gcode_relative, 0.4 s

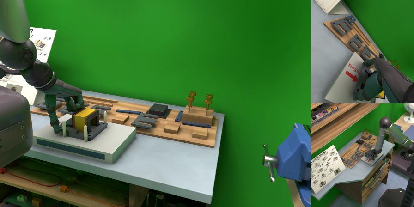R 441 90 49, -1 -22 -97, 100 0 -1, 92, tips 12 -1 124, 22 108 123, 4 106 125, -10 40 66, -21 39 59. Base. Camera -103 -341 361, 89 29 -34, 33 -94 6

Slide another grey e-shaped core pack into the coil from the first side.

G91 G1 X0.0 Y0.0 Z0.0 A0.0 B0.0 C0.0 S96.0
M100 (thumb) 5.0 -21.8 0.2
M100 (index) 1.0 13.2 -4.5
M100 (middle) 0.2 20.1 -1.9
